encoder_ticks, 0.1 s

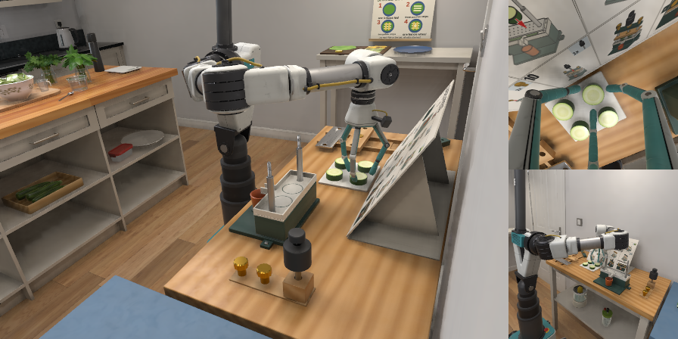R joints 109 48 -101 97 -82 88 18, 540 -186 38, 0 0 -100, -86 -50 0, 58, tips 0 -35 199, 31 18 199, -30 18 200. Torso joints 273. Base. Camera 786 -1133 539, -47 76 -44, 87 49 -8
3292,2597,897,3154,1121,3051,2250,58,0,-35,199,31,18,199,-30,18,200,273,0,0,2048

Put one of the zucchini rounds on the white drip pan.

3281,2598,894,3156,1111,3039,2251,59,0,-35,199,32,18,200,-31,18,200,273,0,0,2048
